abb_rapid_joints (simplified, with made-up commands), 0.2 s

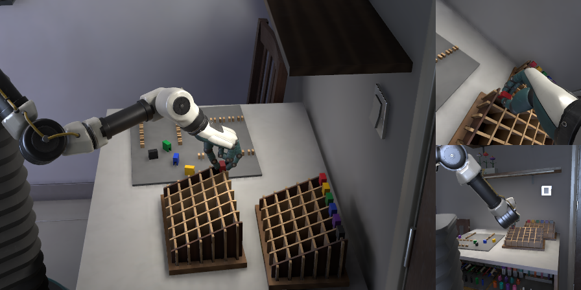R joints 12 37 85 18 -62 29, 497 -522 128, 4 -2 -100, 87 -49 5, 10, tips 15 33 124, 24 57 125, 6 58 125, -10 43 56, -22 42 51. Torso joints 442. Base. Camera -372 -1644 1067, 51 68 -53, 79 -61 -1
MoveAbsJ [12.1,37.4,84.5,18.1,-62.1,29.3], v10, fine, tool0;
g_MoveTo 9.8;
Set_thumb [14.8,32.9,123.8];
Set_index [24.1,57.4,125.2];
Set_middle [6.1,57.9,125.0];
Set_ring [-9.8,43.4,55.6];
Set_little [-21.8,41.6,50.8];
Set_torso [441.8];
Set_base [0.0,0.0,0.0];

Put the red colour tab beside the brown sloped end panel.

MoveAbsJ [12.2,37.4,84.8,18.2,-62.5,29.3], v10, fine, tool0;
g_MoveTo 15.5;
Set_thumb [14.8,28.9,123.8];
Set_index [24.0,61.4,125.2];
Set_middle [6.1,61.9,125.0];
Set_ring [-9.9,43.7,55.4];
Set_little [-21.4,41.6,50.9];
